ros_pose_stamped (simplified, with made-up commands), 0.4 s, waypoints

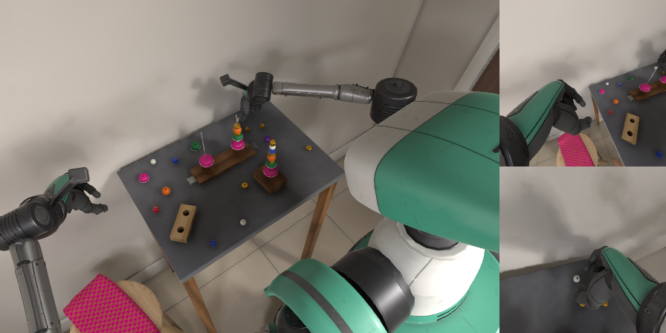R 714 -98 24, 10 31 -95, 75 -64 -13, 13, tips 17 27 106, 17 67 108, 7 44 75, -10 40 66, -22 39 60. L 527 390 221, 1 -42 -91, -100 0 -1, 13, tips 15 -27 124, 15 -66 125, 6 -44 74, -10 -40 66, -22 -39 59. Base. Camera 39 348 841, 48 -34 -81, -59 -81 -1
right_pose: {position: {x: 0.7141, y: -0.0980, z: 0.0244}, orientation: {x: -0.900, y: -0.404, z: -0.108, w: 0.122}}
right_gripper: {position: 0.0135}
right_thumb: {thumb_x: 0.0172, thumb_y: 0.0268, thumb_z: 0.1064}
right_index: {index_x: 0.0173, index_y: 0.0670, index_z: 0.1075}
right_middle: {middle_x: 0.0065, middle_y: 0.0436, middle_z: 0.0746}
right_ring: {ring_x: -0.0102, ring_y: 0.0402, ring_z: 0.0663}
right_little: {little_x: -0.0216, little_y: 0.0393, little_z: 0.0598}
left_pose: {position: {x: 0.5274, y: 0.3901, z: 0.2211}, orientation: {x: 0.690, y: -0.691, z: 0.157, w: 0.149}}
left_gripper: {position: 0.0130}
left_thumb: {thumb_x: 0.0147, thumb_y: -0.0269, thumb_z: 0.1241}
left_index: {index_x: 0.0152, index_y: -0.0662, index_z: 0.1252}
left_middle: {middle_x: 0.0065, middle_y: -0.0437, middle_z: 0.0742}
left_ring: {ring_x: -0.0098, ring_y: -0.0404, ring_z: 0.0663}
left_little: {little_x: -0.0216, little_y: -0.0394, little_z: 0.0593}
base: {forward: 0.0000, left: 0.0000, turn_left: 0.000}

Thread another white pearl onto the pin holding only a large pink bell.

right_pose: {position: {x: 0.7175, y: -0.0933, z: 0.0077}, orientation: {x: -0.900, y: -0.404, z: -0.108, w: 0.121}}
right_gripper: {position: 0.0125}
right_thumb: {thumb_x: 0.0172, thumb_y: 0.0282, thumb_z: 0.1064}
right_index: {index_x: 0.0172, index_y: 0.0654, index_z: 0.1075}
right_middle: {middle_x: 0.0065, middle_y: 0.0436, middle_z: 0.0747}
right_little: {little_x: -0.0207, little_y: 0.0395, little_z: 0.0597}
left_pose: {position: {x: 0.5274, y: 0.3901, z: 0.2211}, orientation: {x: 0.690, y: -0.691, z: 0.157, w: 0.150}}
left_thumb: {thumb_x: 0.0148, thumb_y: -0.0268, thumb_z: 0.1242}
left_index: {index_x: 0.0145, index_y: -0.0663, index_z: 0.1256}
left_middle: {middle_x: 0.0064, middle_y: -0.0436, middle_z: 0.0742}
left_little: {little_x: -0.0213, little_y: -0.0396, little_z: 0.0593}
base: {forward: 0.0002, left: 0.0000, turn_left: 0.000}
